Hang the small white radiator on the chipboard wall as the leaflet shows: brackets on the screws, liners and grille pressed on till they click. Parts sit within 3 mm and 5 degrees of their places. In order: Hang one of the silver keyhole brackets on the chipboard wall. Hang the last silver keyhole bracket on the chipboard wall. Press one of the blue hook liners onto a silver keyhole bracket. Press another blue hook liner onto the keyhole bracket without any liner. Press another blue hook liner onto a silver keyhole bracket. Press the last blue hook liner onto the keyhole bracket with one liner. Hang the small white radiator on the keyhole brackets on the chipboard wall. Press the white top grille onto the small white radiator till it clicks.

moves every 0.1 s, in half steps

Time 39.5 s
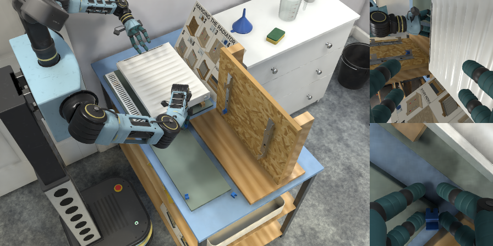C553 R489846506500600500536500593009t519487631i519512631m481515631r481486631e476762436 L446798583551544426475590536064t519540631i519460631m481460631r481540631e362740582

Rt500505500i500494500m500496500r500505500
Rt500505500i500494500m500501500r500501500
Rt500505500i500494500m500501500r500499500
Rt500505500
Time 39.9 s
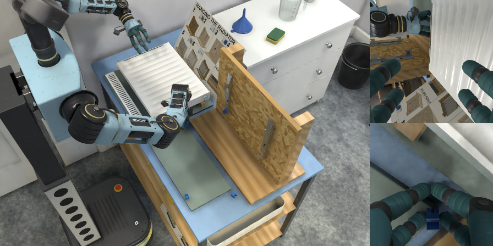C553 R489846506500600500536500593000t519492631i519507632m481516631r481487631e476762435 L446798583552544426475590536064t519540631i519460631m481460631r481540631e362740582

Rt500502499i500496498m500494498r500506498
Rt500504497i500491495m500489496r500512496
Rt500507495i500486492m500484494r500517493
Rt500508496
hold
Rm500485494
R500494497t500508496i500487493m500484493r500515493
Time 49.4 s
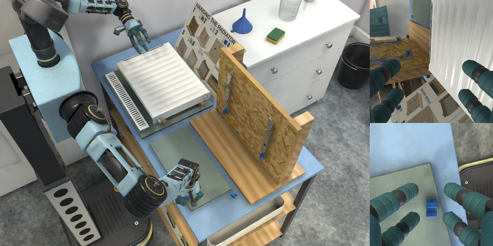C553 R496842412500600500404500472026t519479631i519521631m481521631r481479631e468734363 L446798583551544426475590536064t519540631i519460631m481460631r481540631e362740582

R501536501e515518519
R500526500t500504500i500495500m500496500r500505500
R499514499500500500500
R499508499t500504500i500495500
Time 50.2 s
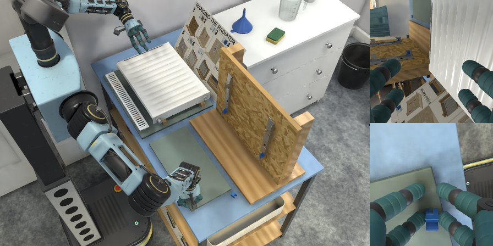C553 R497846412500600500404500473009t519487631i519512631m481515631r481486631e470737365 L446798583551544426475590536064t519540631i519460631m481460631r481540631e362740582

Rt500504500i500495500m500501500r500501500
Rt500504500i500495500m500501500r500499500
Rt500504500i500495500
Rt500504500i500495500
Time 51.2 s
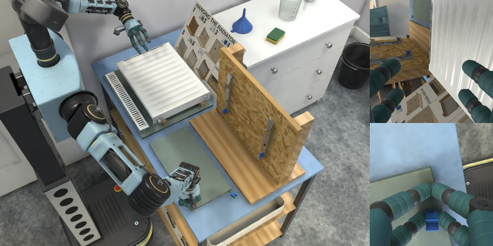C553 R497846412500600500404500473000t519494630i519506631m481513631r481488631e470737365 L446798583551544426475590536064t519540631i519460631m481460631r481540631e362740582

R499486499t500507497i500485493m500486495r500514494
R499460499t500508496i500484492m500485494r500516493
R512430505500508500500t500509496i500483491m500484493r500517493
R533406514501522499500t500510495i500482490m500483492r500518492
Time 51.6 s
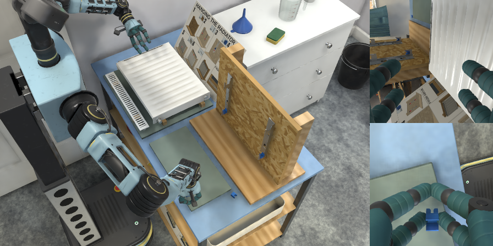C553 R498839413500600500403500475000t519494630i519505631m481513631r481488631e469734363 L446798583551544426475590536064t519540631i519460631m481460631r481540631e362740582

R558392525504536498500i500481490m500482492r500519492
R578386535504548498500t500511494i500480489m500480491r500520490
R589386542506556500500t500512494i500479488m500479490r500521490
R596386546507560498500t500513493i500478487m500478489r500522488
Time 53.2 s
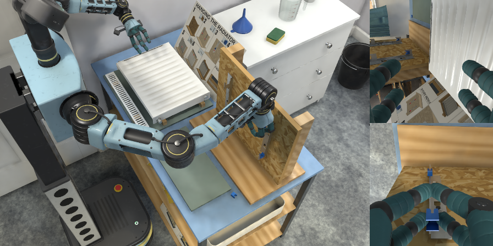C553 R560768442510599507448499586000t519495629i519505631m481513630r481489630e490725394 L446798583552544426475590536064t519540631i519460631m481460631r481540631e362740582

R548508527m500465477
R525514514t500522486i500465472m500464476r500535475
R509508502i500464471m500463475r500536474
hold
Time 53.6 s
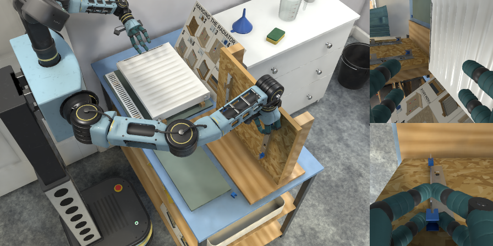C553 R565770445511599507450500587000t519495629i519505631m481513630r481489630e492724403 L446798583551544426475590536064t519540631i519460631m481460631r481540631e362740582

hold
hold
R499500499500500500500
R499504499499500501500
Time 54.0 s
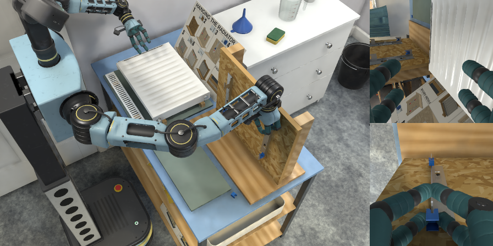C553 R565770445512599507450500586000t519495629i519505631m481513630r481489630e492725403 L446798583551544426475590536064t519540631i519460631m481460631r481540631e362740582

R499512499
R497520497497500503500
R497524497496500507500
R497526497496500507500
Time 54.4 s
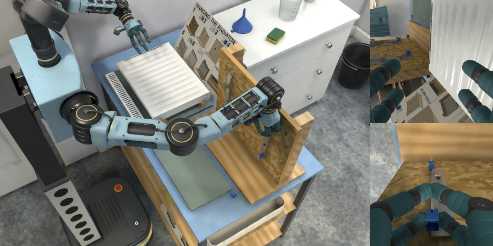C553 R565773445509599505450500586000t519495629i519505631m481513630r481489630e492725404 L446798583551544426475590536064t519540631i519460631m481460631r481540631e362740582

R499526499496500507500
R499526499496500504500
R497524497
R497520497
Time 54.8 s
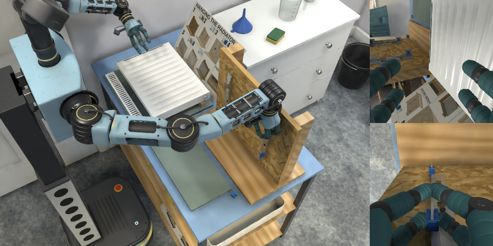C553 R565777445506600503450500586000t519495629i519505631m481513630r481489630e493726408 L446798583551544426475590536064t519540631i519460631m481460631r481540631e362740582

hold
R500504497
R500494497
R500490497
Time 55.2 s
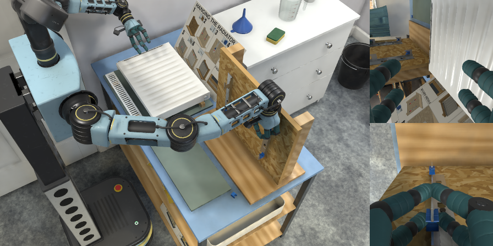C553 R565777445506600503450500586000t519495629i519505631m481513630r481489630e493727409 L446798583551544426475590536064t519540631i519460631m481460631r481540631e362740582

hold
R497492497
hold
hold
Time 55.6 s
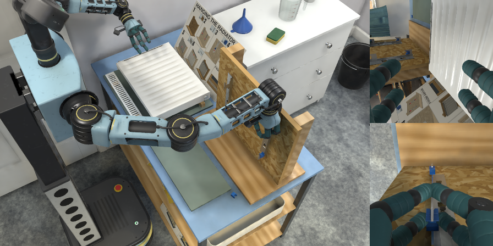C553 R565776445506600503450500586000t519495629i519505631m481513630r481489630e493726408 L446798583552544426475590536064t519540631i519460631m481460631r481540631e362740582

hold
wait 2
R497496497
hold
hold
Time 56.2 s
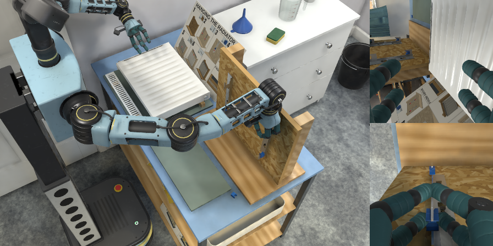C553 R565776445506600503450500586000t519495629i519505631m481513630r481489630e493726408 L446798583551544426475590536064t519540631i519460631m481460631r481540631e362740582

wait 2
R497504497
R497508497i500465472m500464476r500536475
Rt500514492i500475482m500473484r500527484
Rt500497499i500497496m500492496r500507496
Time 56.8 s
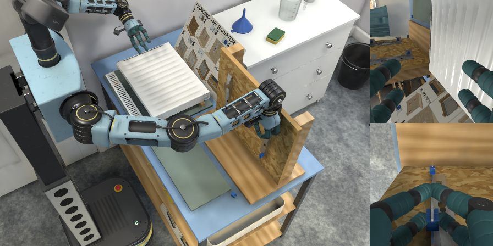C553 R565777445506600503450500586000t519495629i519505631m481513630r481489630e493726408 L446798583551544426475590536064t519540631i519460631m481460631r481540631e362740582

Rt500485501i500514500m500506500r500492500
R496496496t500485502i500516501m500508501r500489501
R484484491i500515502m500509501r500489501
R466470481m500506501r500493501
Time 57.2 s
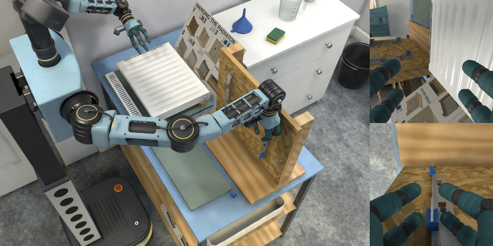C553 R565777444506600503450500586020t519481631i519517631m481519631r481481631e493726407 L446798583551544426475590536064t519540631i519460631m481460631r481540631e362740582

R444466466500502500500m500502500r500498500e486494417
R431478454499508499500t500501500i500501500m500499500r500501500e478494402
R444522452494528497500t500501500e477508423
R466568457491548495500
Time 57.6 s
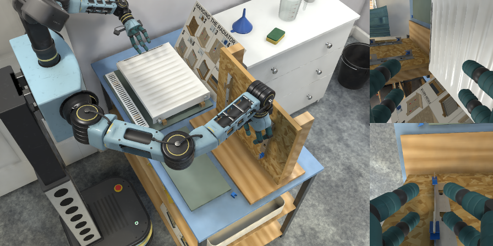C553 R555773438508600502454503589024t519480631i519520631m481521631r481479631e489726392 L446798583551544426475590536064t519540631i519460631m481460631r481540631e362740582

R488606465490564493500r500501500
R498624469489570488500
R497632465489572485500
R489632461490572481500
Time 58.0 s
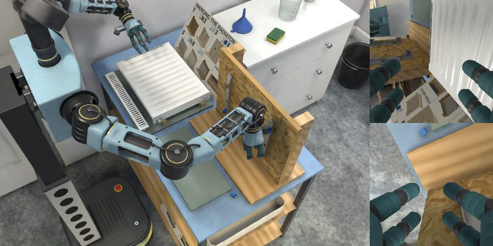C553 R555793432513599491492510599024t519480631i519520631m481520631r481480631e488733389 L447798583551544426475590536064t519540631i519460631m481460631r481540631e362740582

R482632457493572478500
R476634457494570473500
R469636456497570470500e485540492
R462636455500568470500
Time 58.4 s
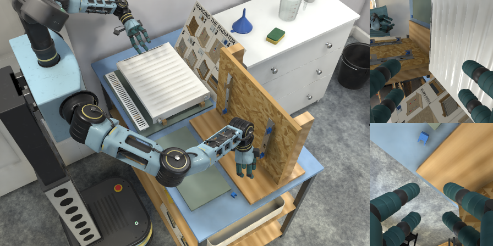C553 R552816425520596480535512593024t519480631i519520631m481520631r481480631e485740388 L446798583552544426475590536064t519540631i519460631m481460631r481540631e362740582

R455632454504566469500
R451622456507560471500
R460584470506542478500
R475544483
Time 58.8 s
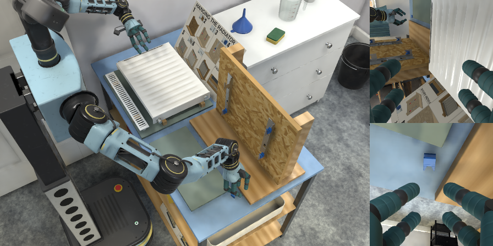C553 R545837418527592473567502574024t519480631i519520631m481520631r481480631e482747386 L446798583551544426475590536064t519540631i519460631m481460631r481540631e362740582

R491512495
hold
hold
hold
hold
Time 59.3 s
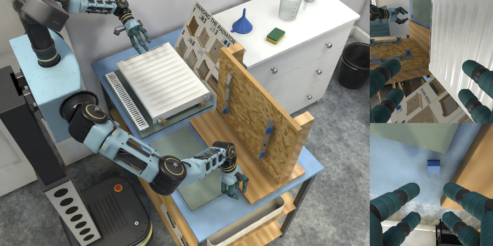C553 R544838417528592473569500573024t519480631i519520631m481520631r481480631e481748386 L446798583551544426475590536064t519540631i519460631m481460631r481540631e362740582

R505514497501500499500
R511528497
R510538498
R504536498
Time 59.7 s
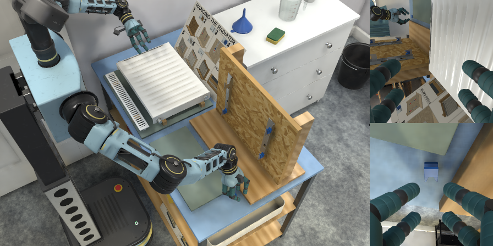C553 R545842417528592473569500573024t519480631i519520631m481520631r481480631e481750388 L446798583551544426475590536064t519540631i519460631m481460631r481540631e362740582

R499532499
R499524499
R499514499
hold
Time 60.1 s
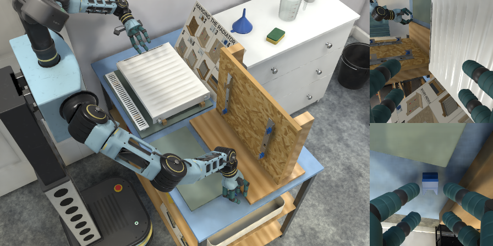C553 R546847417529592473569500573024t519480631i519520631m481520631r481480631e481752391 L446798583551544426475590536064t519540631i519460631m481460631r481540631e362740582

hold
hold
Rt500505500i500495500m500495500r500505500
hold
Rt500506500i500495500r500505500
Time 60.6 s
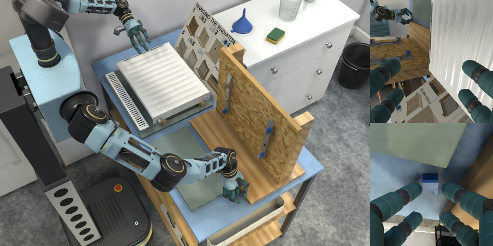C553 R546847417529592473569500573018t519484631i519517631m481517631r481483631e481753391 L446798583551544426475590536064t519540631i519460631m481460631r481540631e362740582

Rt500506500i500495500m500495500r500505500
Rt500506500i500495500m500495500r500505500
Rt500500499i500499500m500495500r500505500
Rt500499499i500500499m500495500r500505500
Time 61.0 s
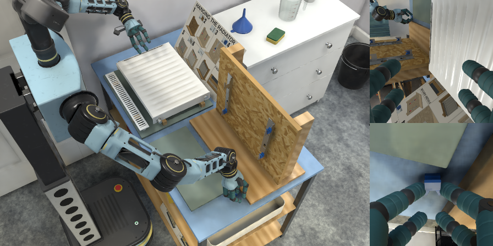C553 R546847417529592473569500573013t519487632i519516632m481512631r481488631e481753391 L446798583551544426475590536064t519540631i519460631m481460631r481540631e362740582

Rm500495500r500505500
Rm500495500r500505500
Rm500495500r500505500
Rt500503499i500495498m500497498r500503498
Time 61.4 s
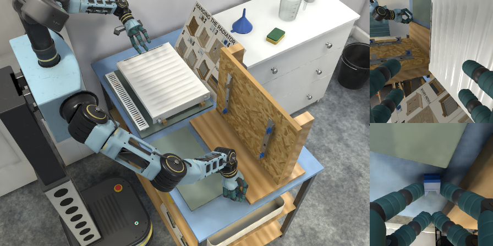C553 R546847417529592473569500573015t519486631i519516631m481507631r481493631e481753391 L446798583551544426475590536064t519540631i519460631m481460631r481540631e362740582

Rt500507498i500489497m500492496r500508496
R499486499t500510496i500484494m500487493r500513493
R499462499
R489438501498496493500t500510496
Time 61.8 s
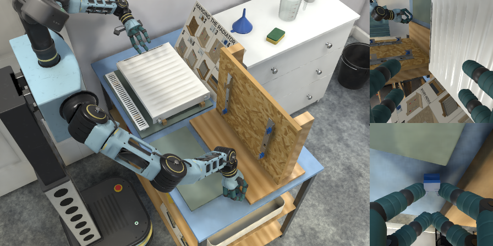C553 R546845417529592473569500573011t519487630i519514631m481506630r481494630e481752390 L446798583551544426475590536064t519540631i519460631m481460631r481540631e362740582

R470422500495486479500
R448422501491474465500t500509497
R429428501487462451500
R419442500486456444500
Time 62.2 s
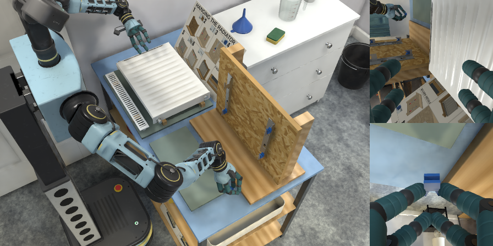C553 R539832417547584474558493581011t519487631i519514631m481506630r481494630e478744377 L446798583551544426475590536064t519540631i519460631m481460631r481540631e362740582

R417456503487454440500
R415472505487454440500
R417484506485454438500
R418498504485454438500
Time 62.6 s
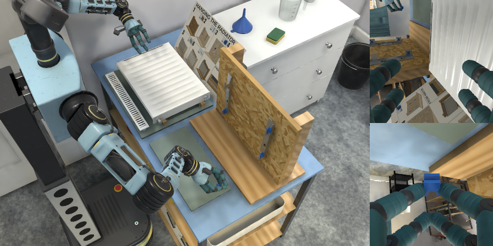C553 R526825418578560485530485594011t519487631i519514631m481505630r481494630e472743369 L446798583551544426475590536064t519540631i519460631m481460631r481540631e362740582

R418510504487454437500e483542507
R417524503487452437500
R417536503487452437500
R418550502485452438500
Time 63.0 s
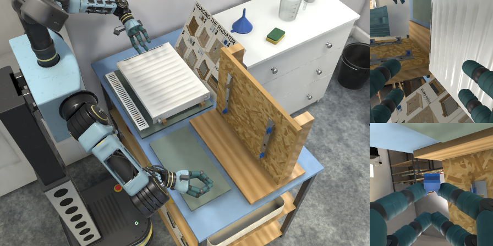C553 R514827419596528505499488599011t519487631i519514631m481505630r481494630e469751371 L446798583551544426475590536064t519540631i519460631m481460631r481540631e362740582

R418562502485452438500
R431556502489460450500
R455536502493474469500
hold
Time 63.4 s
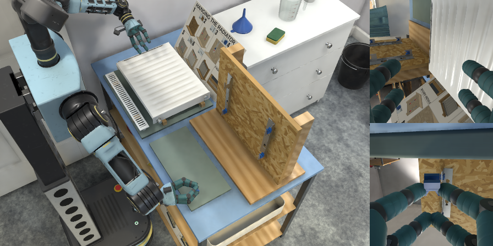C553 R502836420596499527473499596011t519487631i519514631m481505630r481494630e463766379 L446798583551544426475590536064t519540631i519460631m481460631r481540631e362740582

hold
R499500499
hold
hold
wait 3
